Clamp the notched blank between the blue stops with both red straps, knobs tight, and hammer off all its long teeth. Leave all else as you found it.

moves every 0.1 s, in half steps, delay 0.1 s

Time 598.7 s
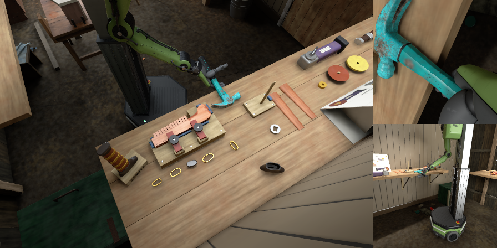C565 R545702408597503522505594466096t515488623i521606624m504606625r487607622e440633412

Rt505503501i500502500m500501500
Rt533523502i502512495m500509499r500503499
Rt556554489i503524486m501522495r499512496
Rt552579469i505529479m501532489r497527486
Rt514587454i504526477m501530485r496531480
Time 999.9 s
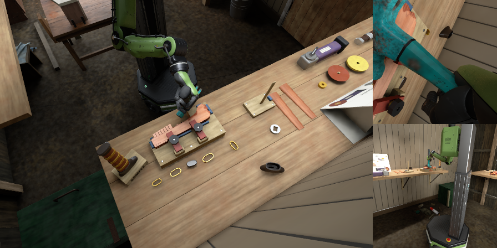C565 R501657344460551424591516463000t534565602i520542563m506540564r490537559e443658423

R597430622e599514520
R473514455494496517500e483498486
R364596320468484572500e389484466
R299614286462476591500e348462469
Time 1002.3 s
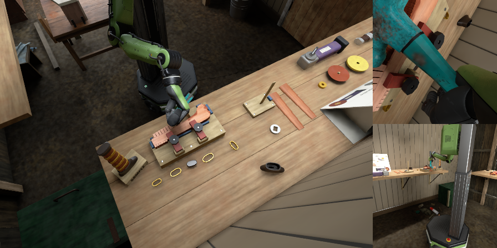C565 R485664327451537421585537464000t534565602i521542563m505540564r490537561e435649420

Rr499506490
R487496487
R491498495e496498501
Re492504497
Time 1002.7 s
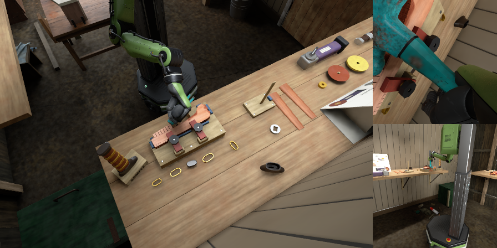C565 R485663326451537421586535463000t534565602i520542563m505540564r490537560e436649420

hold
R490500492
R491498495
R548474541510502482500
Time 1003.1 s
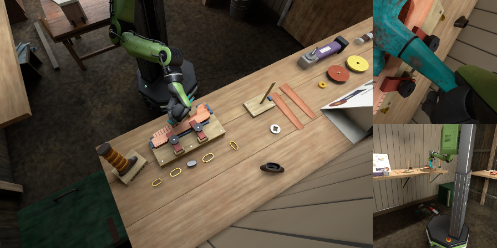C565 R485663327451536421586535463000t534565602i520542563m505540564r490537560e436649420

R621438605524510453500e579522516
R666398660533514433500e622532521
R664384686537514432500e643528526
R569444577516502476500e566508509
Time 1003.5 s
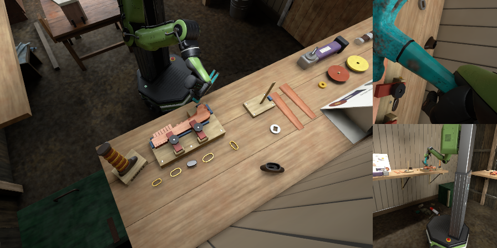C565 R512647354464566434591507459000t534565602i521542563m506540563r490537558e455653424

R440556415487484540500e451498488
R333636310468474584500e371488476
R282642306467468594500e353478481
R323598372476472572500r499506492e392478490
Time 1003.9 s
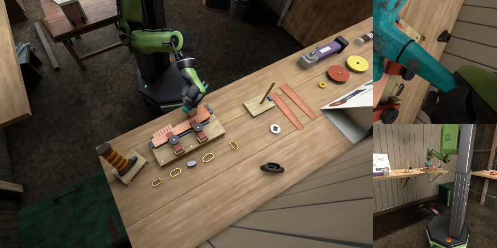C565 R486664326452534419585540467000t534565602i521542563m506540564r490537560e437649421

R494504504500496506500e493504502
R491488489496498499500
R488490485499498497500e489494496
R490492491m500509498e492504497
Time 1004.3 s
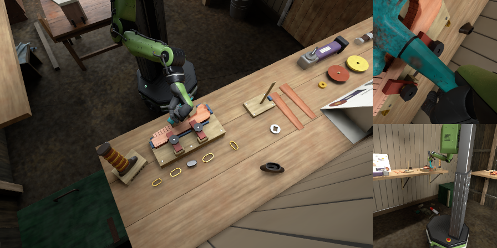C565 R486663327452535419585540466000t534565602i521542563m506540564r490537560e437648421

R494502498e494514498
Re490504499
Rm499509498
Rr499506489
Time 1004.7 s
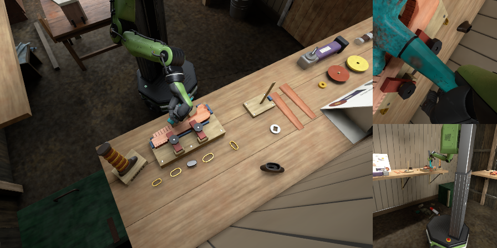C565 R486663327452534419585539466000t534565602i521542563m506540564r490537560e437648421

R520486521505500491500
R594450586518510458500
R655408650530518428500i501504496e604530522
R672376693540522416500e639532527
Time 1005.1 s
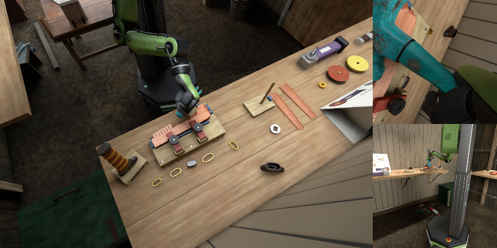C565 R501655342458554427591519462000t534565602i521542563m505539563r490537558e446650424

R615410645531514443500e608524518
R491498482498496508500e494500494
R376602339470480564500i500505497e394490476
R304644296464470591500r499506492e352480476
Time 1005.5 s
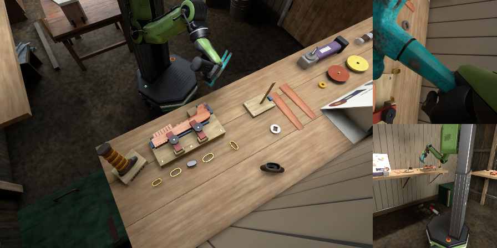C565 R504653344459554427591518462000t534565602i521541563m505539563r490537558e447651423

R293632330468466591500e365474487
R427542453489484534500i499505496m500510500e450496498
R506492508503500499500r500504487
Rr500506490
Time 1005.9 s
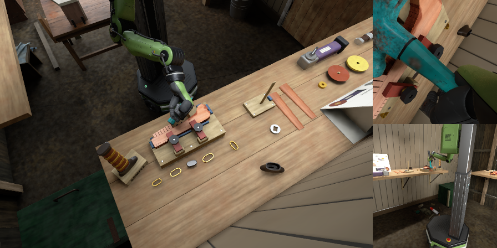C565 R486664329454533418586539467000t534565602i521542563m505540564r490537560e437649422

Ri500504496
hold
hold
R503494503501498498500
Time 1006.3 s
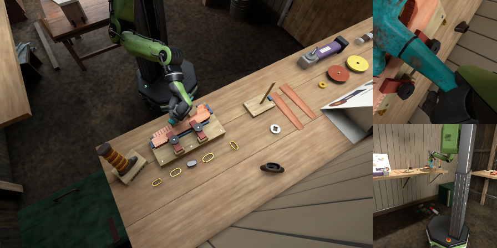C565 R486663327454534418587537466000t534565602i521542563m506540564r490537560e436648421

R567466558516508471500
R636428623532518441500
R670392674543524428500i500504496m499509499e639520525
R643390667541520438500e636514521
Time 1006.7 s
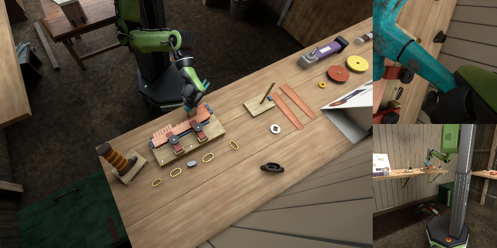C565 R507652347461561431591514461000t534565602i521542563m505540563r490537558e451650424

R530480531511502493500e538510500
R406576370479480552500e427490478
R314636299465470585500e363484474
R281630316468466591500r499506492e361476481
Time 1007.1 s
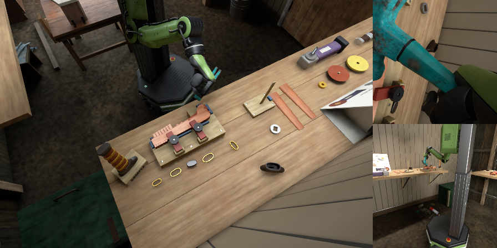C565 R495659334453545424588531465000t534565602i521542563m505540563r490537558e443649422

R359574403481476559500e415486491
R519494525507500498500e512512502
R511478491498498487500i499503495m500509498r499505488 B500500499
Rr499505491e491490495
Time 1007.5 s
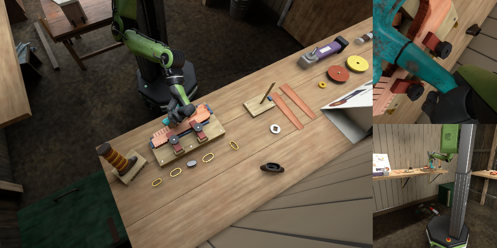C565 R488664328452536420585540467000t534565602i521542563m505540563r490537559e438648421

R479498487e485502495
R496496505e492516497
Re492510497
R492500493m500510500
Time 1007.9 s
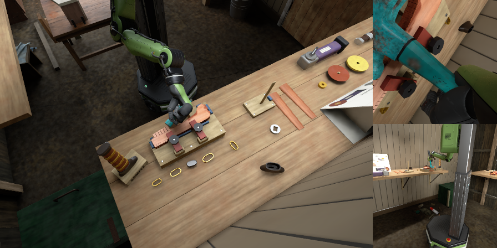C565 R486663325453533418585541467000t534565602i520541563m505539563r490537559e437646421

hold
R531484527508502490500
R604446587522514459500
R662406647535522432500i500505496r500506492
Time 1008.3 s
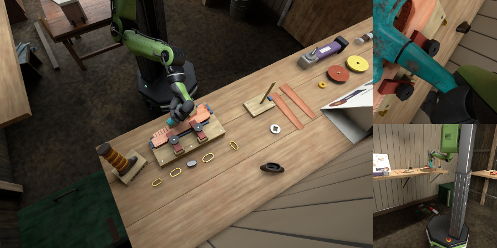C565 R493660332453544423588532465000t534565602i520541563m506539563r490537558e442647422

R672376686542526423500e639514525
R603416623530516455500
R477526469498492518500
R365614335473472569500
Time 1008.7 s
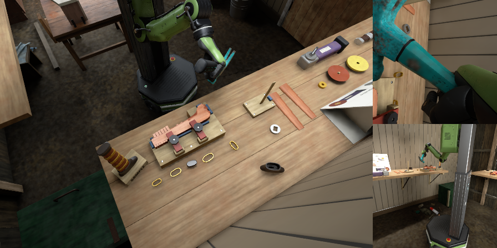C565 R513647352461564434591514460000t534565602i520541563m506539563r490537559e457649424

R297646305468464590500m500510501e363486479
R290624341471464585500e377484484
R429544459491484533500i500505496r499506492e457508496
R505492504501498498500r499506487
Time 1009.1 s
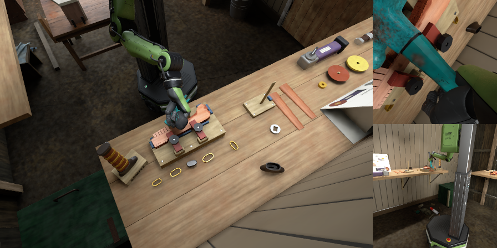C565 R485665326451535420583546469000t534565602i520542563m506540564r490537561e438645421

Rm499510499r499506491e488496498
Re494506498
R494502500e497518497
Rr499506489e492516497
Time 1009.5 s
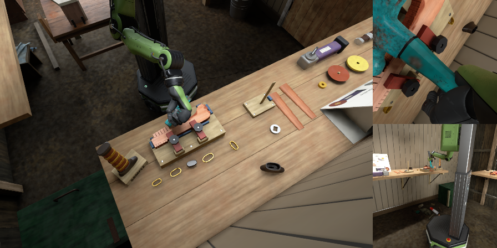C565 R485664325452535420584543468000t534565602i521542563m505540564r490538561e439643421

R492502493
R491502495501496503500i500504495
R493500496m500509498
R501490503501496498500
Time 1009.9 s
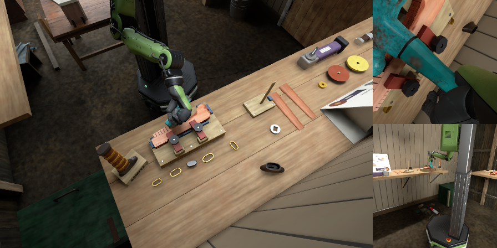C565 R485664325452535420584543468000t534565602i521542563m505540564r490537560e439643421

R513472511501498492500e496500501
R528448528499502483500i500504496e499506497
R546436547500506475500r499506490e507516498
R556418559500506468500e513508498
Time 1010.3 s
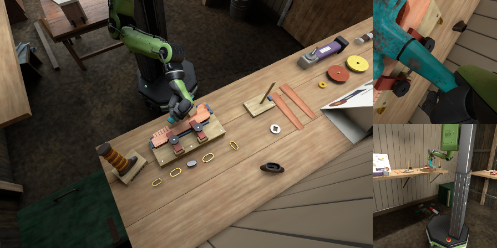C565 R489655329454538420588533465000t534565602i521542563m506540563r490537559e438642421

R556416567503508465500e517508499
R548418571505508466500e517506499
R540424570505508466500m499510500e517506499
R530438563504506470500r499506491e515508499
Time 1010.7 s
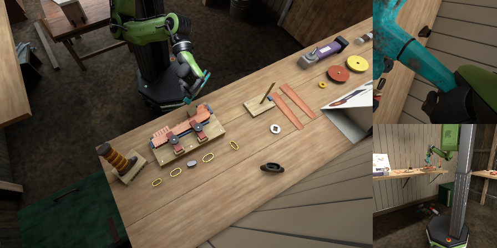C565 R497641341459547422591515461000t534565602i521541563m506540563r490537559e439642421

R521454549506504477500e515508501
R515472532504502487500e513506500
R509488516504500493500e511506499
Re510508501
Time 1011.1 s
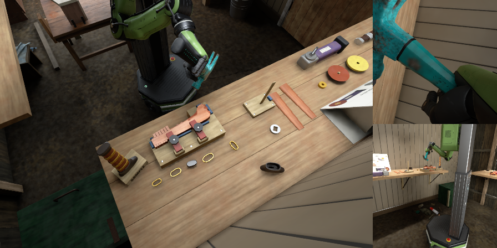C565 R501633349463552423591503458000t534565602i521541563m505539563r490537559e440642421

hold
hold
R506504506e511512499
R506518506e511526499
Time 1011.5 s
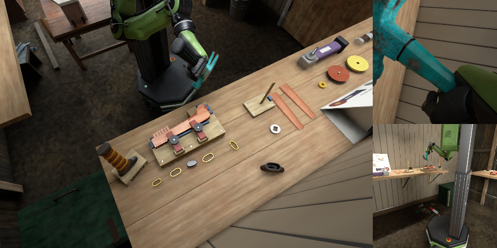C565 R500633349463552423591503458000t534565602i521541563m505539563r490537559e440643421

R507534504e508538503
R507542504r500506492e505542504
R507538504e506540502
R506532506e508538501
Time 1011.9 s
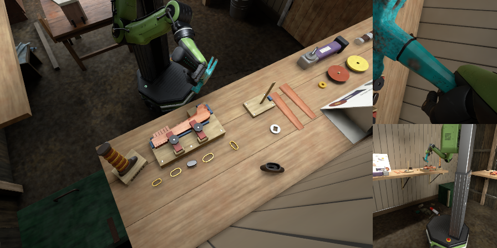C565 R500641349463552423591503459000t534565602i521541563m505540563r490537559e439649421

R506528506e511538499
R508532507e510540501
R509532505e510540501
R507530504m500511501e511538499
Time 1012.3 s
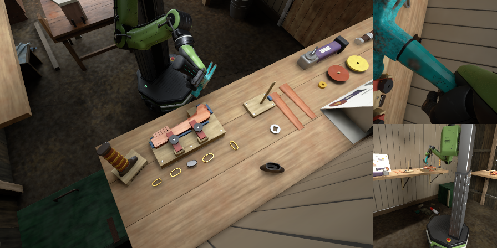C565 R500648349463552423591503459000t534565602i521541563m505540563r490537559e439656421

R506530506e510538501
R506530506i500505496e510538501
R508530507e512538502
R509520505e516536497
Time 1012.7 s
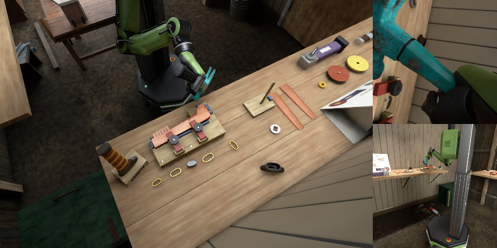C565 R500654349463552423591503458000t534565602i521542563m506540564r490537559e439661421

Rm500510500e516526497
hold
hold
hold
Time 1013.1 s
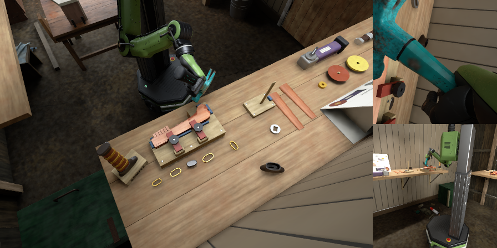C565 R500656349463552423591503458000t534565602i521542563m506540564r490537559e440665421

hold
R545460578516504463500
R566434623523506442500r499506491e568524517
R502482520500502487500e491508497
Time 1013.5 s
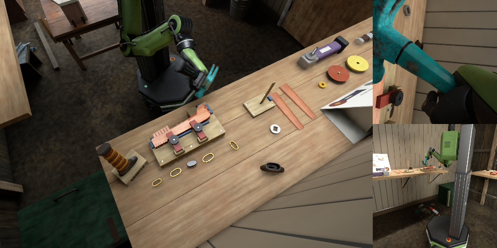C565 R507649361473563427589488456000t534565602i521542563m506540564r490537559e445665423

R398570363473494556500e387474473
R311602276460486594500e322424466
R276588288462480599500e329402474
R400528420483488543500r499506492e426458488
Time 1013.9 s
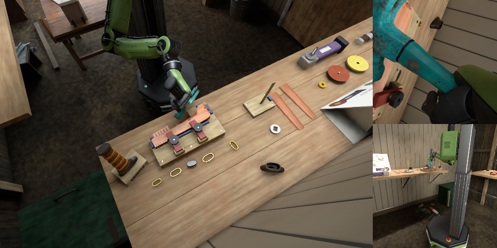C565 R478661327457525413590522462000t534565602i521542563m506540566r490538566e418652418

R505490510503500499500m499509497r499506486
Rr499506490e480476491
Re489494494
Re493510496
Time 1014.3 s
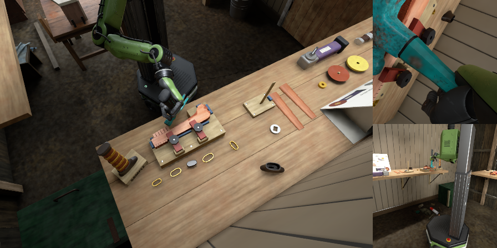C565 R479660329457528414590520462000t534565602i521542563m505540564r490538561e419652419

Rr500505489e491508495
R489498490501498504500
R488498492e492492499
R485494493501498503500m499509498
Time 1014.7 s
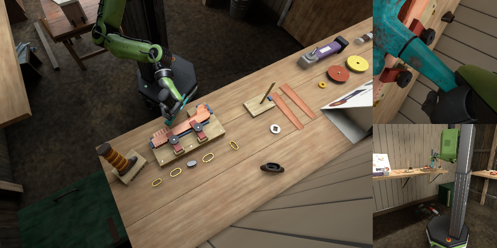C565 R479660329458529414590520462000t534565602i521542563m505540564r490537561e418649419

R537486540510502484500r499505488
R609468608524506453500i500504495e578558518
R661438670536508430500e630584529
R667416701542506425500e663586535
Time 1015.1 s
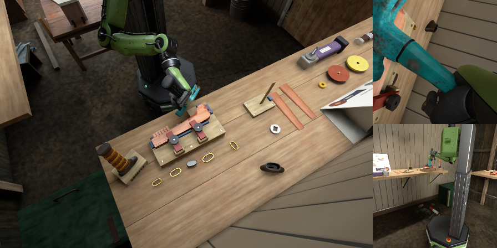C565 R492657342463546419592504460000t534565602i521541563m505539563r490537558e424653421

R580450601521500467500e587538518
R448536428487494534500e449486487
R340594305463488578500m500510500e355440468
R285590285460482588500r500506492e334406466
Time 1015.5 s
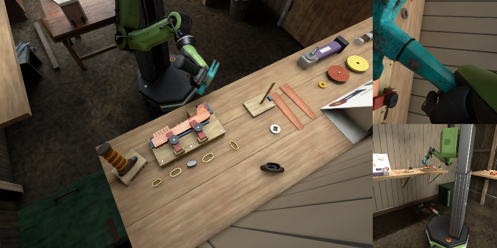C565 R499654349465549420592502461000t534565602i521541563m505539563r490537558e437660424

R316552344470482570500i500505496e377412476
R480502491496496511500e480494497
R504496499503500499500r499504485 B500500500
Rr499506490
